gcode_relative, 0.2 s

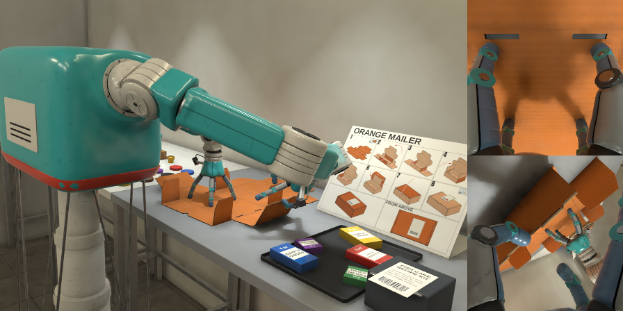R 447 -290 98, 0 79 -61, -1 61 79, 46, tips 0 -30 112, 96 0 108, 0 30 111, -96 0 109. L 452 -10 12, 0 0 -100, 70 71 0, 126, tips 0 73 123, 73 0 123, 0 -73 123, -73 0 123. Base. Camera -454 -991 448, 70 68 -21, 71 -71 4

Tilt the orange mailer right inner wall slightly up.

T1 G91 G1 X0.1 Y-23.5 Z-13.4 A-5.7 B0.0 C0.0 S47.3
T2 G91 G1 X0.0 Y0.0 Z0.0 A0.0 B0.0 C0.0 S116.7
